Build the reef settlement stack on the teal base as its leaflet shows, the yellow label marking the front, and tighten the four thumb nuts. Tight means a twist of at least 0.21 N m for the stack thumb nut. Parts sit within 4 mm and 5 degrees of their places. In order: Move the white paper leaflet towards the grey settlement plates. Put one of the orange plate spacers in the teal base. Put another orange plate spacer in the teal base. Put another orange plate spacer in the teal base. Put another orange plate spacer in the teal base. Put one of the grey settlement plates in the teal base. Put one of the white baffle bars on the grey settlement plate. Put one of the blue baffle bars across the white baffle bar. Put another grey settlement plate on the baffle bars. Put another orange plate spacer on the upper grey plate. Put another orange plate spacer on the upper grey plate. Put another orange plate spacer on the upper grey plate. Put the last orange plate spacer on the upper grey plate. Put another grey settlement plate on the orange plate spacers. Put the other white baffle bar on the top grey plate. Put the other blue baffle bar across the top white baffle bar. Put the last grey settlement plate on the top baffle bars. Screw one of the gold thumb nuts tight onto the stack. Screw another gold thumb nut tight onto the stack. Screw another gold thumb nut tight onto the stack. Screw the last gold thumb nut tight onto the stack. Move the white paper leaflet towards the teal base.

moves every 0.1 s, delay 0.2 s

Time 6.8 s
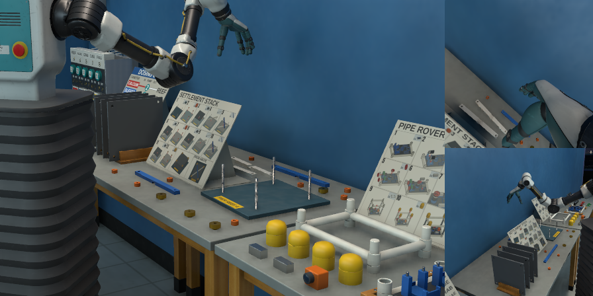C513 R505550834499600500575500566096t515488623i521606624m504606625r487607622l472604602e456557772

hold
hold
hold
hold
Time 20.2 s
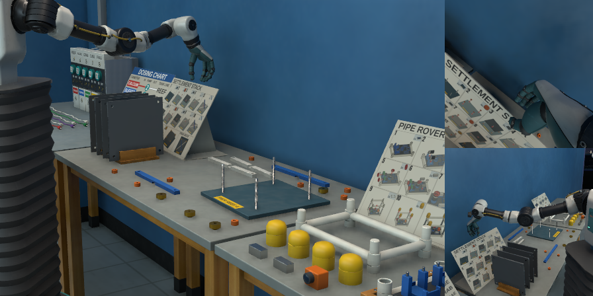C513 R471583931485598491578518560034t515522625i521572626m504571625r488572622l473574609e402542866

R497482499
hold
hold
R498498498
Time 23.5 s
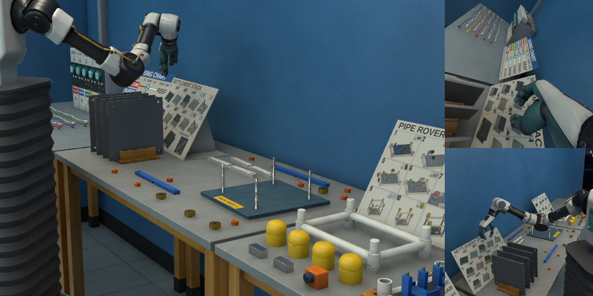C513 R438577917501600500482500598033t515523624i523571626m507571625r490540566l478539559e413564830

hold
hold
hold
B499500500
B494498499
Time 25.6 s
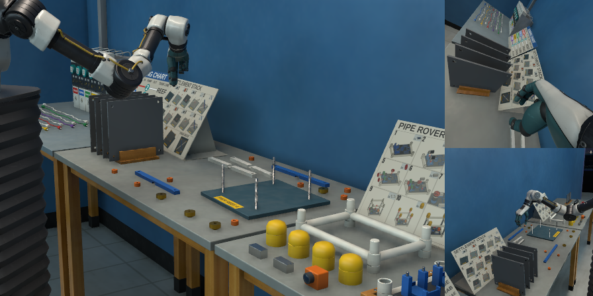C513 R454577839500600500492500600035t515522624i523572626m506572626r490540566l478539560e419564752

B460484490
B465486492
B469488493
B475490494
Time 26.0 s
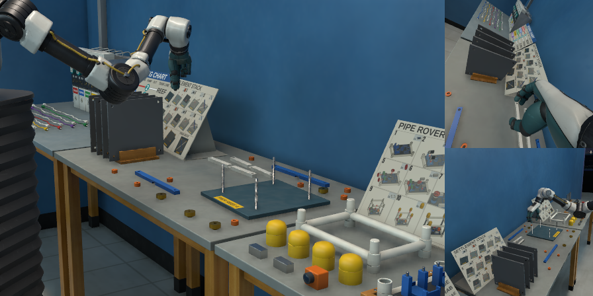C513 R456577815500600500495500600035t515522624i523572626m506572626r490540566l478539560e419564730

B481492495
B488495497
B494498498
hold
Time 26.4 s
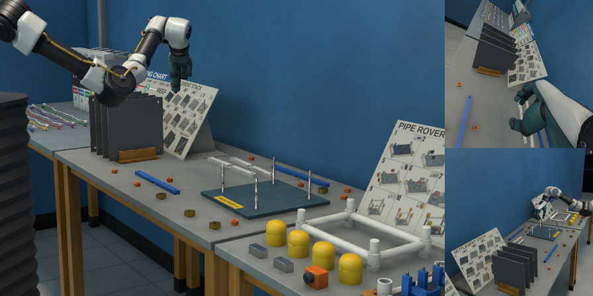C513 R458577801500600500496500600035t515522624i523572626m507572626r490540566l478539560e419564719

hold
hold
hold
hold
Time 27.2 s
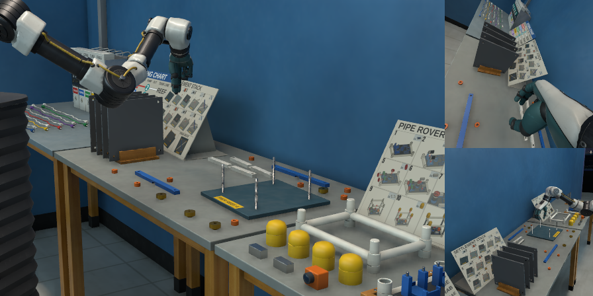C513 R458577800500600500497500600035t515522624i523572626m506572626r490540566l478539560e419564719

R499502500e501502499
R499509499e501510498
R498518499e502519498
R498522499e502524498
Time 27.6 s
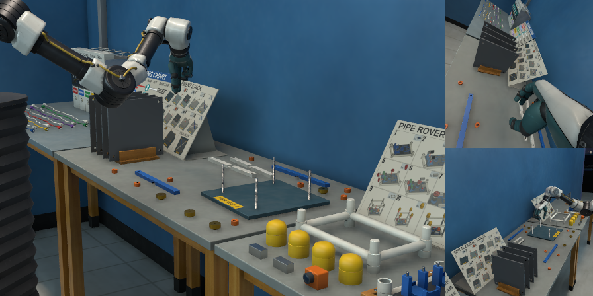C513 R458578801500600500497500600035t515522624i523572626m506572626r490540566l478539560e419565719

R499519500e503522499
R499512500e503515499
hold
R498497499
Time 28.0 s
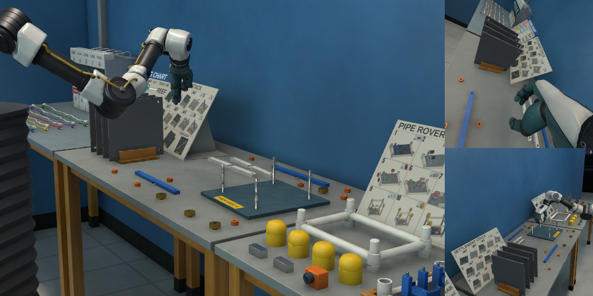C513 R458587801499600500497500600035t515522624i523572626m506572626r490540566l478539560e420574718

hold
hold
hold
R493511497499495500500
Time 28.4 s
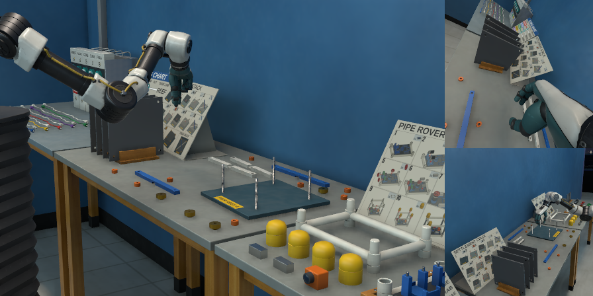C513 R458587800500600500497500600035t515522624i523572626m506572626r490540566l478539560e420574718

R485525494498489500500
R477539491498483500500
R473546488499479500500
R470550485499478500500
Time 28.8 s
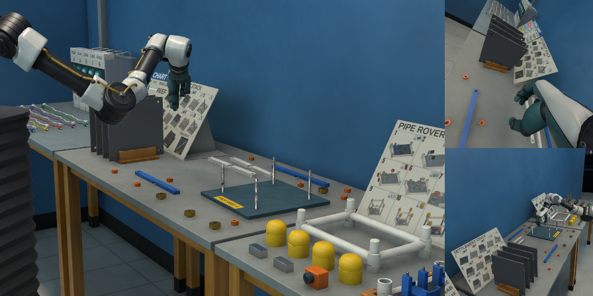C513 R454594799500600498487502599035t515522624i523572626m506572626r490540566l478539560e418577715

R470549483499478500500
R469549482500479501500
R469548481501480501500
R469548479501481501500
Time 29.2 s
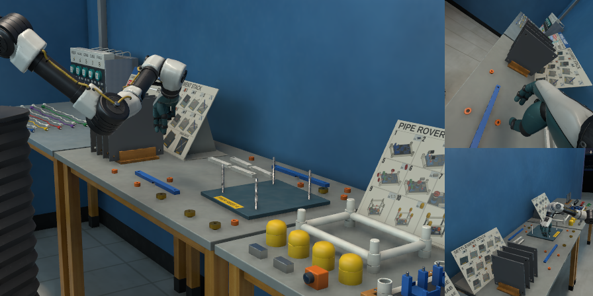C513 R443615793501600497457503590035t515522624i523572626m506572626r490540566l478539560e413584708

R470546478501481500500
R474539480501484500500
R480529484501488500500
R489515491501493501500
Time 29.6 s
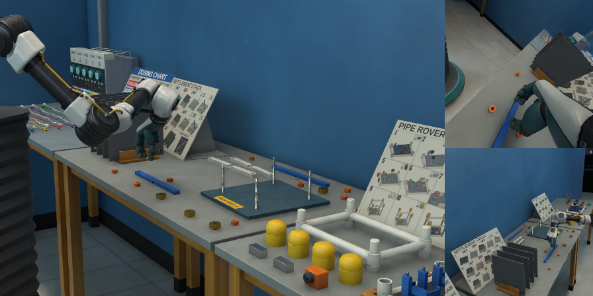C513 R432632786500600498437502578035t515522624i523572626m506572626r490540566l478539560e408589702

R495505497
R499499500500500500500
hold
hold
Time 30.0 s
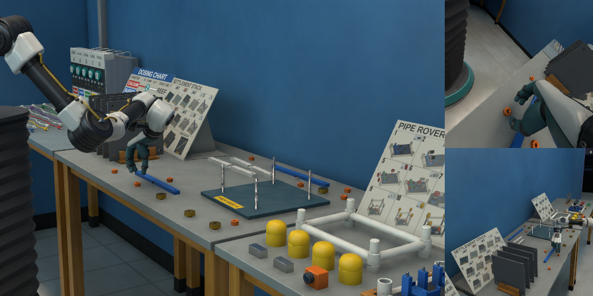C513 R427641781500600500428500570035t515522624i523572626m506572626r490540566l478539560e405591699

hold
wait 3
R498510501
R497520502
R496523502
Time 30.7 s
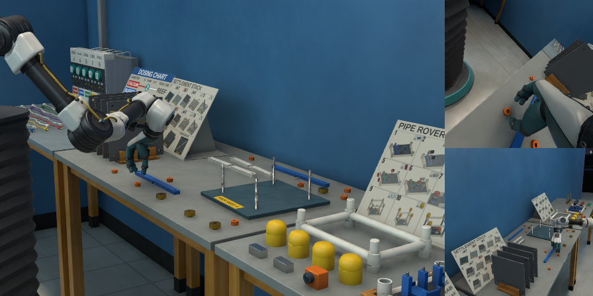C513 R427642781500600500429500570035t515522624i523572626m506572626r490540566l478539560e404592700

R498518501
R499516500
R499514500
R499509500
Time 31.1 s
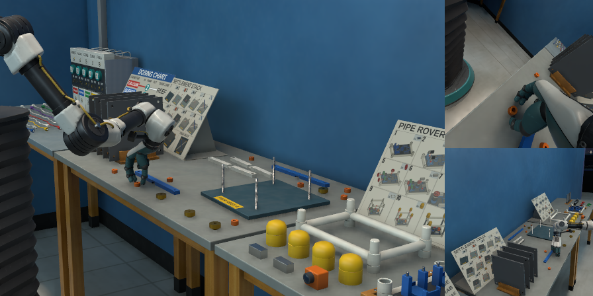C513 R426651782500600500429500570035t515522624i523572626m506572626r490540566l478539560e400595703

Rm500501500
Ri500502500m500502500
hold
hold
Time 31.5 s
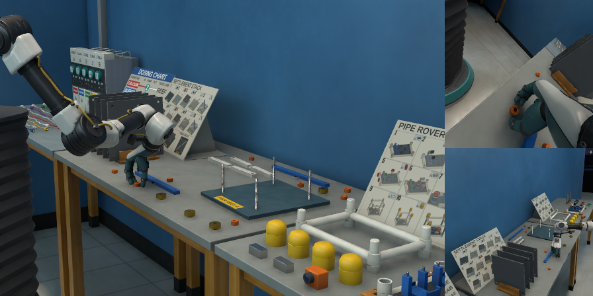C513 R426651782500600500428500570035t515521624i523571625m506572625r490540566l478539560e400595704

R498503498t500500501i500502501
R497500497t500504501i500497501m500496501
R497499497
Rt501505500i500495500m500495500
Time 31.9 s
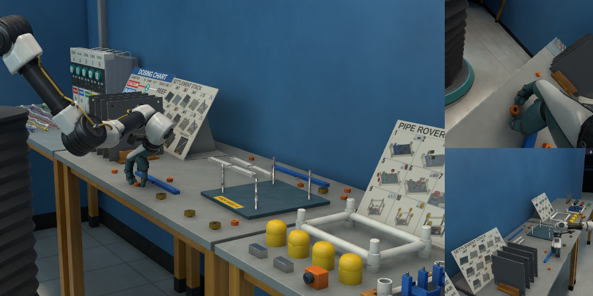C513 R426651782500600500429500570035t514522624i523572625m506573625r490540566l478539560e400595704

Rt501506500i500493500m500494500
Rt500506500i500493500m500494500
Rt500506500i500494500m500494500
Rt500506499i500493499m500494499
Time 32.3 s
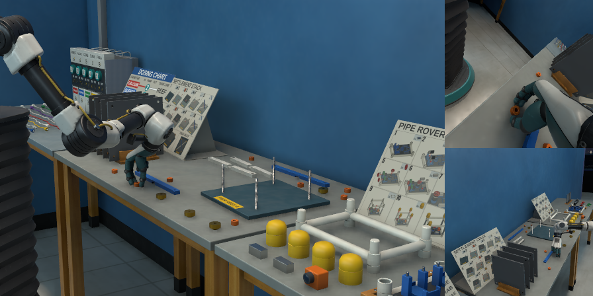C513 R426651781500600500429500570024t515526625i523566626m506566626r490540566l478539560e400595702

Rt500507499i500493499m500494499
Rt500502500i500496500m500495500
Rt501505499i500498500m500499500
Rt501510497i499497498m500498498r500500498l501500498
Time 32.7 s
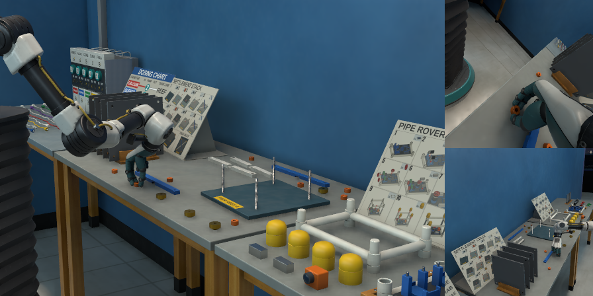C513 R426651781500600500429500570015t515529625i524560626m507559625r490540566l478539560e400595702

Rt502514496i499495498m499497498r500500497l501500497
R499498500m499496498
R502487500500502500500i499493498m500494498r500500497l501500497
R506476501499505500500t501512497r500500497
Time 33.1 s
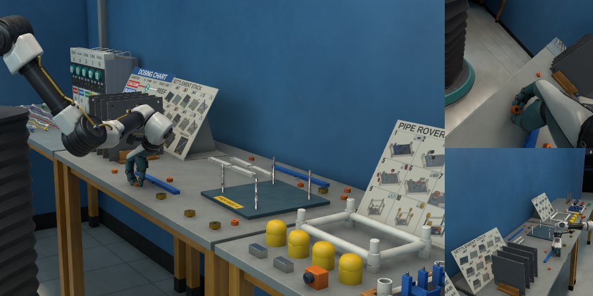C513 R426651781500600500429500570014t515531624i524560626m506560625r491540564l479539558e400595702

R513474501496512499500i498492497m500495498l500500498
R519480500494519499500r499500497l500500498
R522487499494523499500
R523490499494525499500r500500497l500501498
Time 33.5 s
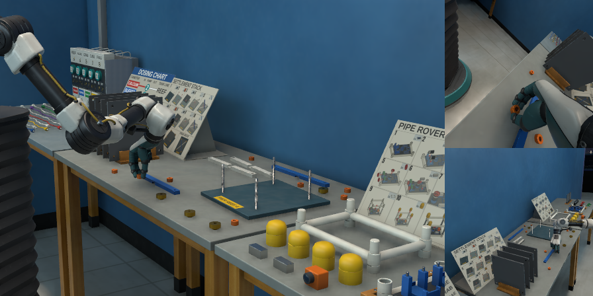C513 R431643781500600495440504580013t515531625i524560625m506559625r490540561l479539555e404592700

R523492498495525498500
R524491498495525497500
R524491497496525497500r500501499l500501498
R524490497497525497500
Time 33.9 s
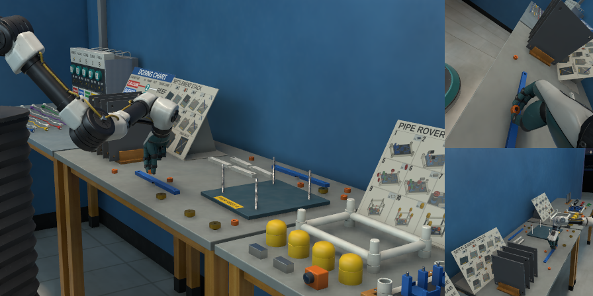C513 R440640780499599488468511594013t515531625i524560625m506558625r490540558l479540553e406590698

R524490496498524497500
R523490496498525497500r499501499l500501499
R524490495498525497500
R524489494498525497500
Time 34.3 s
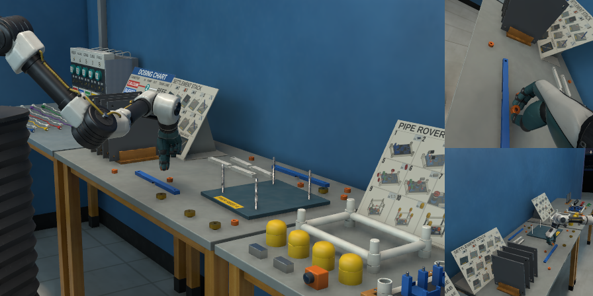C513 R450637779498599484502516599013t515531625i524560625m506558625r490541557l478541551e408588696

R524489493499525498500r500502499
R523488492499525498500
R523488491499525498500
R523488491499525497500
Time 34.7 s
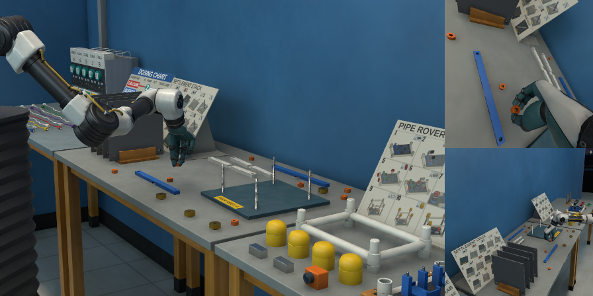C513 R460633776495599484537517591013t515531625i524560625m506558625r490542556l478542551e410586695

R522488490499525497500
R521488490499525497500
R521488489500525498500
R520488488500525497500
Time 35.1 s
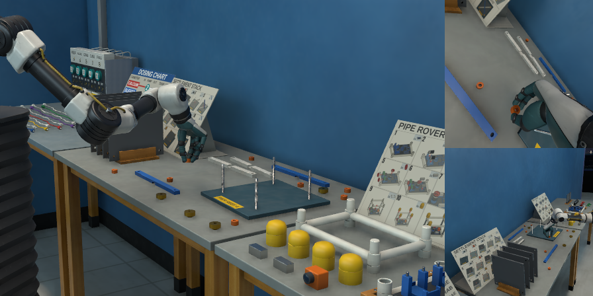C513 R470628772492599485567517572013t515531625i524560625m506558625r490543556l478542550e411585696

R520487487500525497500
R519487486500525497500
R519488485500525496500
R518489485500525496500
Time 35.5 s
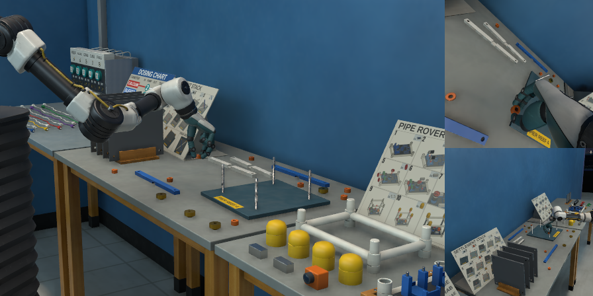C513 R479624767490599489591513540013t515531625i524560625m506558625r490543556l478542550e413583698

R518489485501525496500
R517489485501524496500
R517489484502524496500
R516490483502525495500
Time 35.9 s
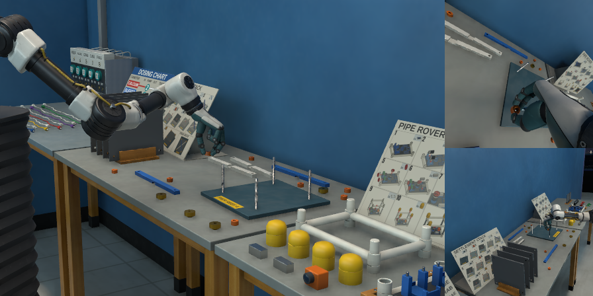C513 R487620761492599493599508506013t515531625i524560625m506558625r490543556l478542550e414582701

R515490482502525495500
R514492483502524495500
R512499485502520496500
R508507489501516497500
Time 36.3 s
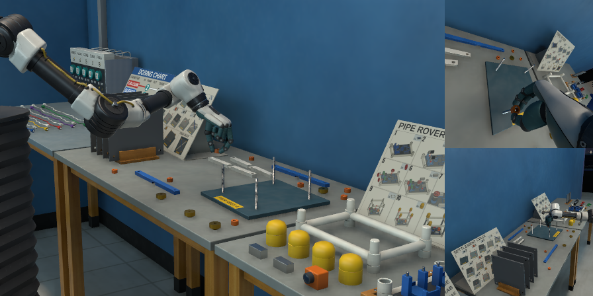C513 R493617755496600498597503476013t515531625i524560625m506558625r490543556l478542550e415581703

R504507493500509498500
R500502498500503499500
hold
hold
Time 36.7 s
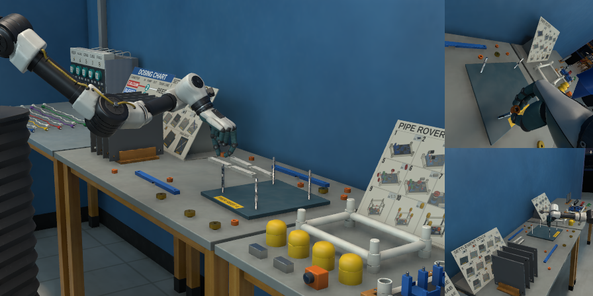C513 R497619751500600500591500458013t515531625i524560625m506558625r490543556l478542550e415582706

hold
R498506498
R498513496
R498515496
R498512498
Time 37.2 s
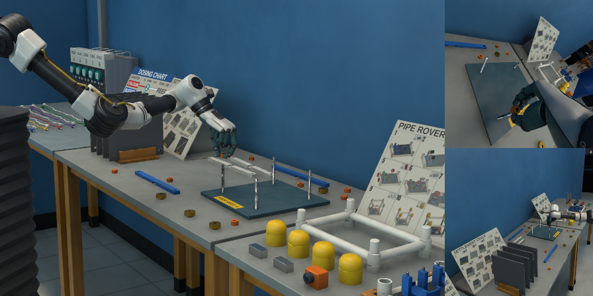C513 R497622750500600500591500458013t515531625i524560625m506558625r490543556l478542550e414583705

R498515499
R498520500
R499529500t500512497
R499537500
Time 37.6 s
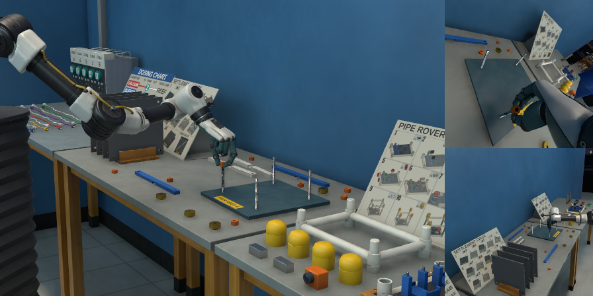C513 R496629750500600500591500458013t515531625i524560625m506558625r490543556l478542550e412585706

R499539500
R499534500t501509498i499495499m500497499
R499520500t501503499i500498499m500499499
R499508499t500499500i500501500m500501500
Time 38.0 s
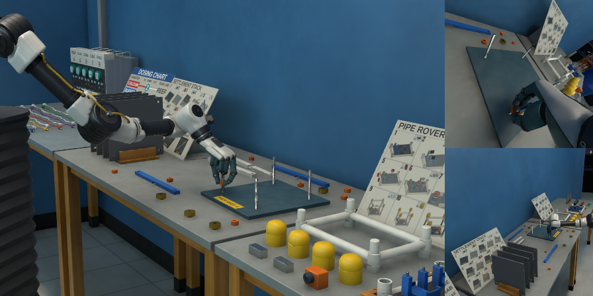C513 R497644750500600500591500458013t513531625i524559625m506559625r490543556l478542550e408588712

R499499500t500497500i500503500m500503500
Rt500495500i500506500m500505500
Rt501492499i500510500m500511500r500498504l500498504
Rt501495499i500508500m500508500l500499503
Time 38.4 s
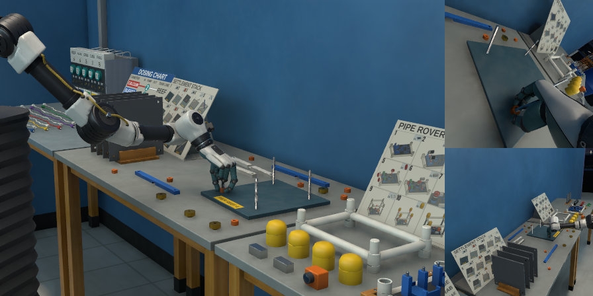C513 R497647750500600500591500458018t514528625i524561625m506561625r490543556l478542550e408589713

Rt501498500i500504500r500498507l501498506
R499497499r500500504l501499503
R498485499r500500504l500500502
R499469500r500500502l500500502
